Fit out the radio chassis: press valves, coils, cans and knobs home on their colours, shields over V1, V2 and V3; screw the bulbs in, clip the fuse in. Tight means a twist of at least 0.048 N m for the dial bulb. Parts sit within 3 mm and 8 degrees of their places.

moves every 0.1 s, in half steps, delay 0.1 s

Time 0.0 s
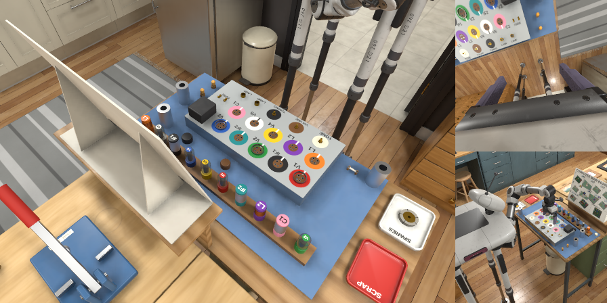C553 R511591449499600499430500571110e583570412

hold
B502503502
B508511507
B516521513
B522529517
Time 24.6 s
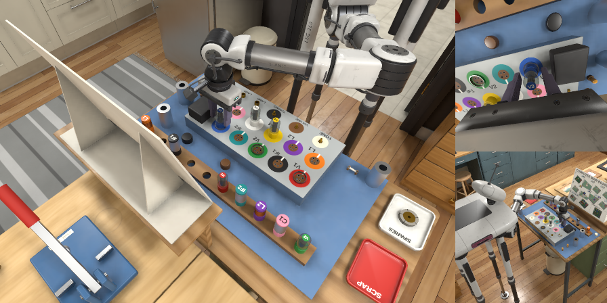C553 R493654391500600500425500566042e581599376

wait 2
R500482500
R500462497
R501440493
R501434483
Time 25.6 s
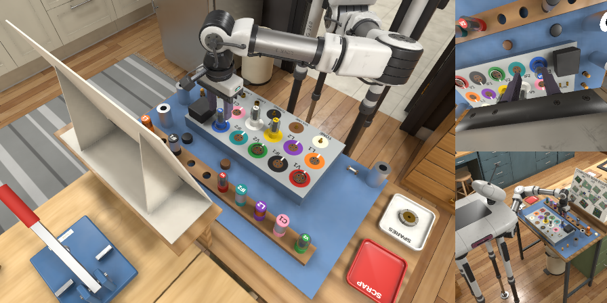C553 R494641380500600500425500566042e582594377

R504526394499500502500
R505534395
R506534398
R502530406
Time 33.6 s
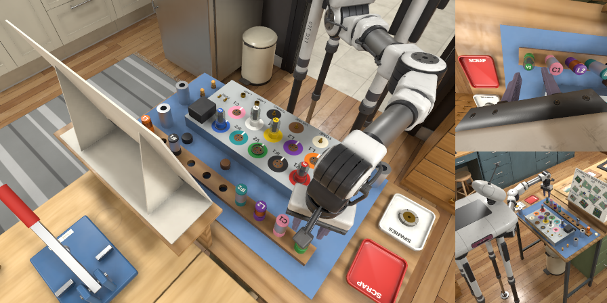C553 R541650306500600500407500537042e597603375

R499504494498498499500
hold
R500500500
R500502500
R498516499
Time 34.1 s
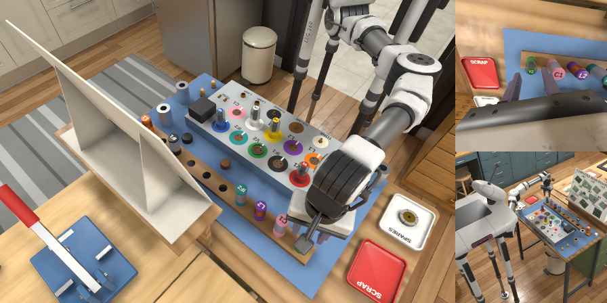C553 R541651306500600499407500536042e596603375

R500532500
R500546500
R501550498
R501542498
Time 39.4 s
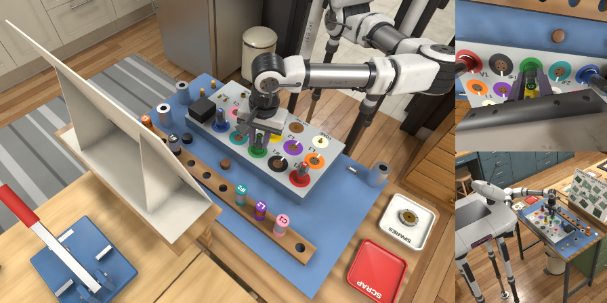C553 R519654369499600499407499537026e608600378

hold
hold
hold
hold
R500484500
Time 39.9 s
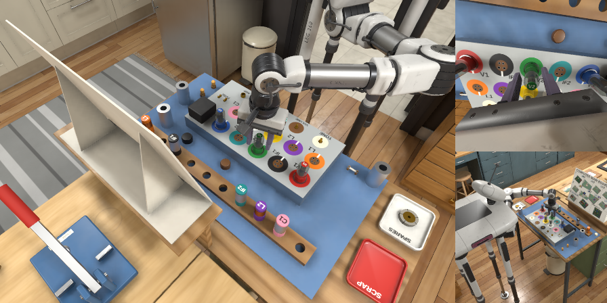C553 R519654369499600499407499537042e608600378

R498464499
R500440490500502500500
R500430477500506500500
R500442452500512500500
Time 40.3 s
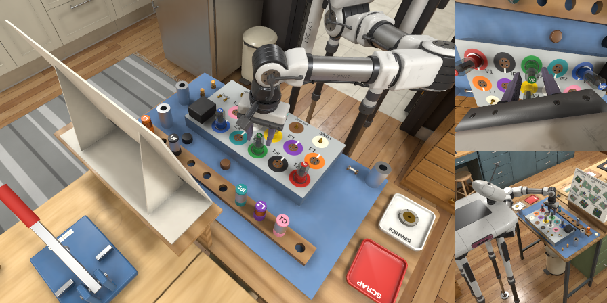C553 R519647368499600499407499537042e608597379

R497466429500516500500
R497494409500520500500
R498514402500522500500
R498532402500522500500
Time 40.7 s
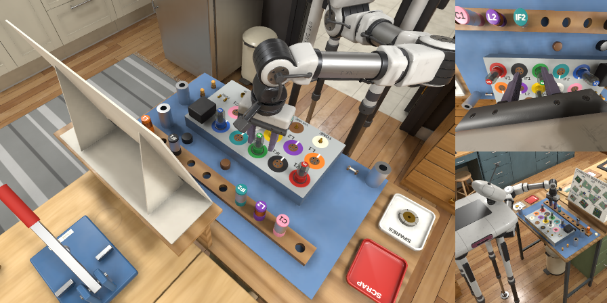C553 R519639352499600500413499549042e602596378

R498542405498522499500
R497548409497520500500
R498546418497518500500
R498536438497514500500
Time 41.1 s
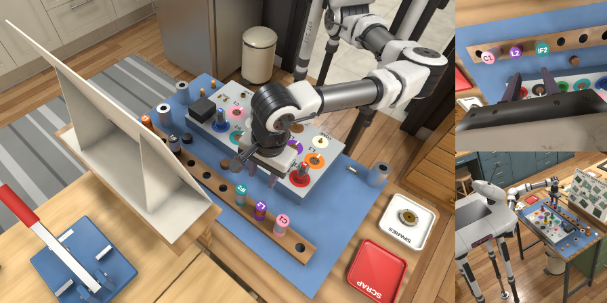C553 R519648332499600500421499562042e595602375

R498524460497510500500
R498512480
R501504493
R501500498500500500500
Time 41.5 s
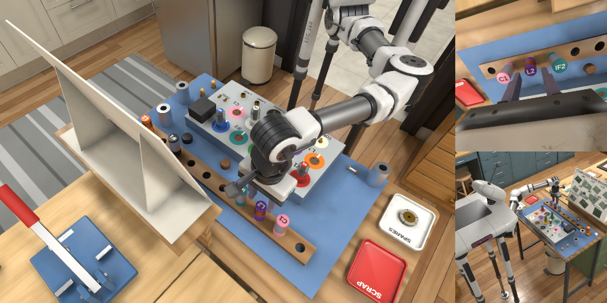C553 R518652325499600499425500566042e592604375

hold
hold
R499516502
R500530500
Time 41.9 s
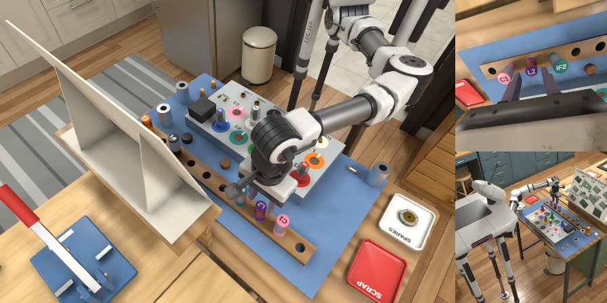C553 R519652325499600500425500566042e592604375

R500542500
R500544500
R500538500
R500526500
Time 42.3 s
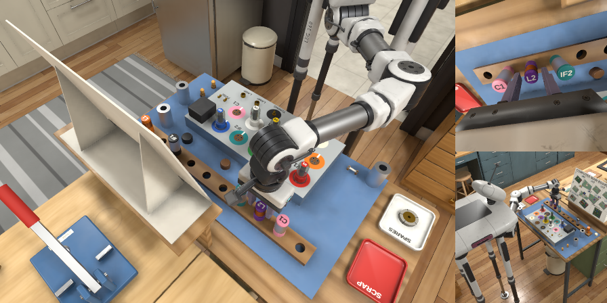C553 R518660325499600500425500566042e593608374

R500512500
hold
hold
R500500500501500498460
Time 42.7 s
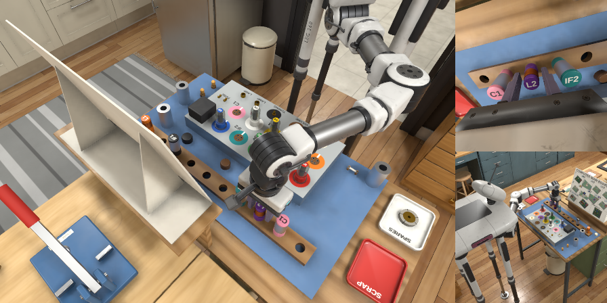C553 R518663325499600499425500566042e593610374

hold
R500500500500500500500
R500500500
hold
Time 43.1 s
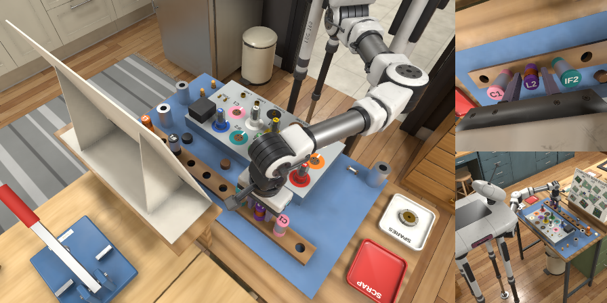C553 R518663325500600500425500566026e593610374

hold
hold
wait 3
R500484500
R502464504
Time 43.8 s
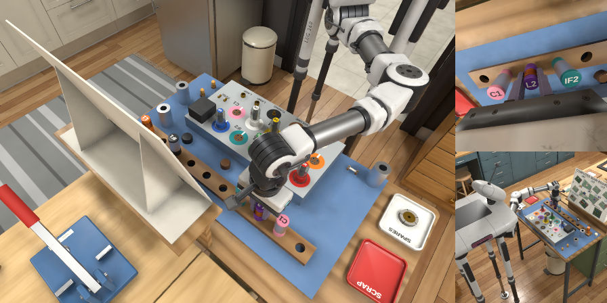C553 R518662325500600500425500566025e593609374

R511440519
R522428537
R533444561
R544472580
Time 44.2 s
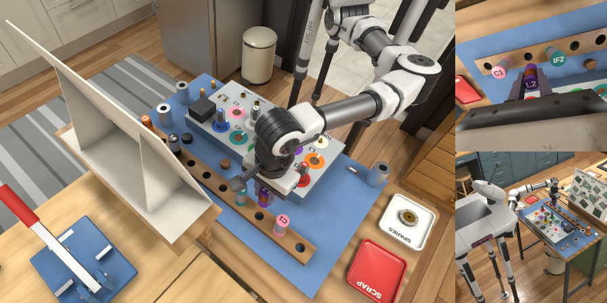C553 R522649332499600499425500566025e600602376

R550490592
R552496596
R554500597
R552500596
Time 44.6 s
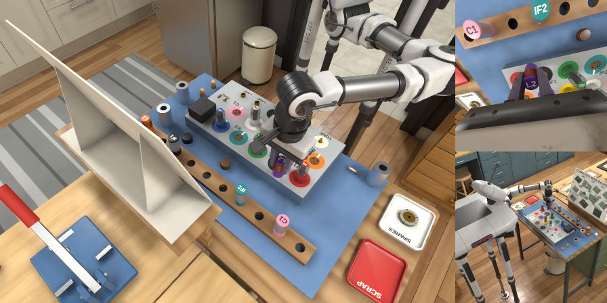C553 R533648352499600498425501566025e617601381

R550500592503498500500
R546500584
R537500564
R522500543
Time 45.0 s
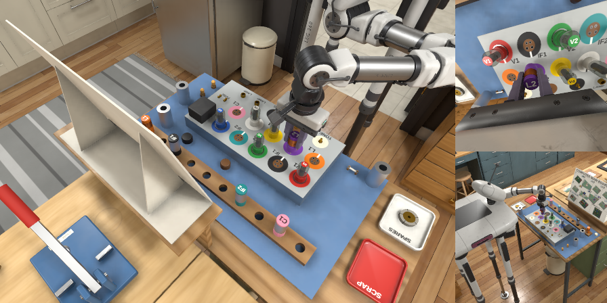C553 R542648368499600499425500566025e627600385

R510502520
hold
hold
hold
R500510500500502500500
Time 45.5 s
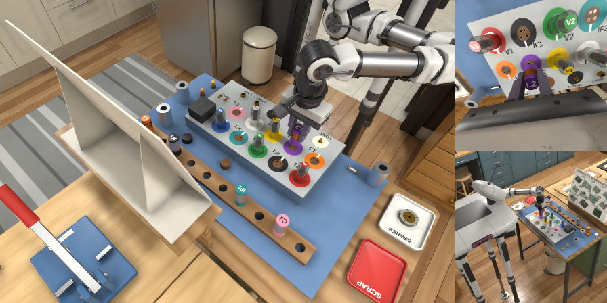C553 R544648372499600500425500566025e631601387

R500518500
R498518499
R500514497
R500518500
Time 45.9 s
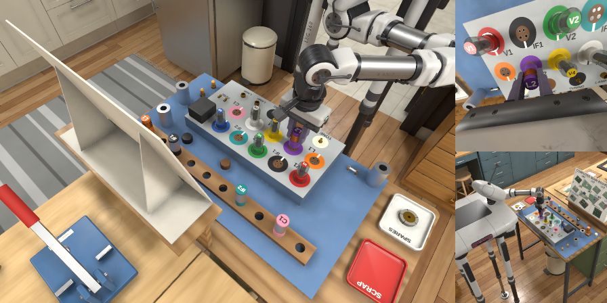C553 R543651372500600500425500566025e631602387

R500526500
R500528500
R500528500
R500528500
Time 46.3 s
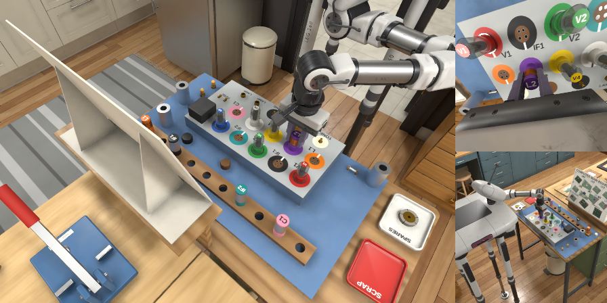C553 R544654372499600499425500566025e631604386

hold
hold
R501514498
R500502500500500500517
R500500500
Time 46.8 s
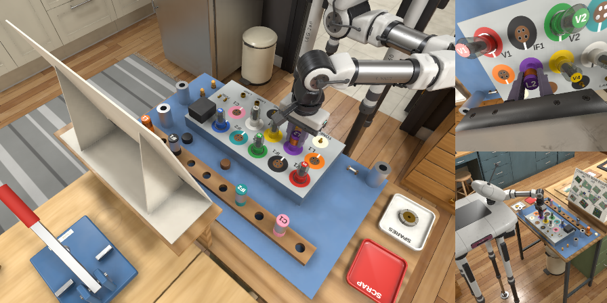C553 R543654372500600499425500566025e631603387

hold
hold
hold
hold
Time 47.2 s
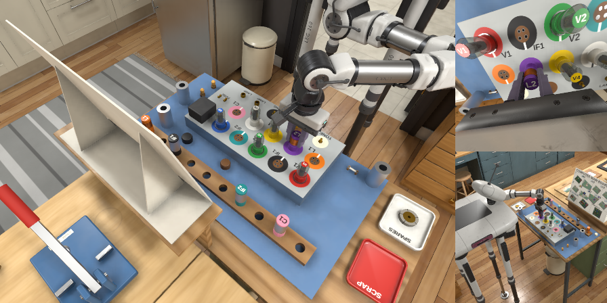C553 R543654372500600499425500566029e631603387

hold
hold
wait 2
R500482500
R498462499
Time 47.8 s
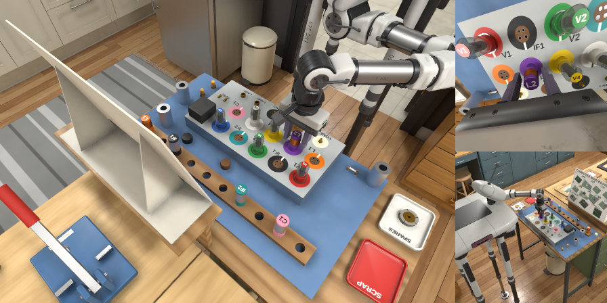C553 R544654372499600499425500566042e631603387

R489442501
R472434506
R445450513e445460483
R419476516
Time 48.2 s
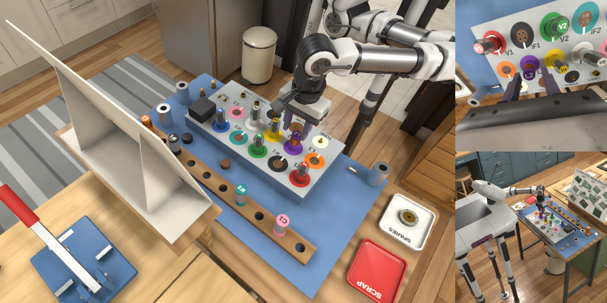C553 R540642372499600499425500566042e625596385

R403494521
R396500523
R393500523
R392500522
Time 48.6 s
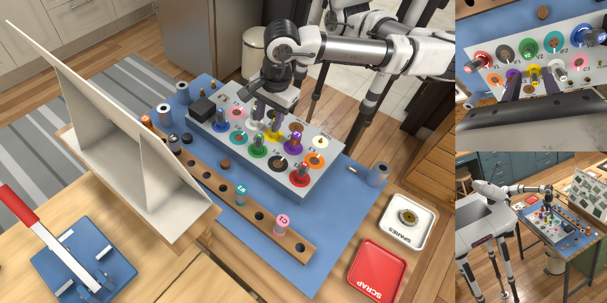C553 R519640377500600499425500566042e604593379

R393500523
R393502523
R393504523
R394508522
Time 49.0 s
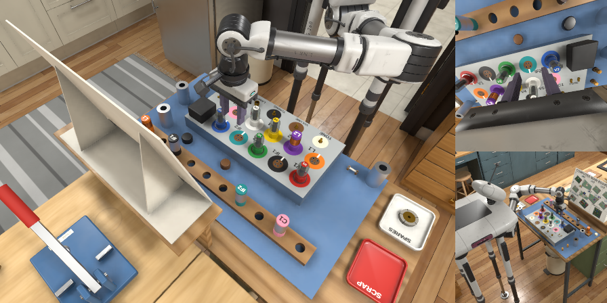C553 R496640381500600500425500566042e582592378

R394512522
R394518522
R396524523
R397530521
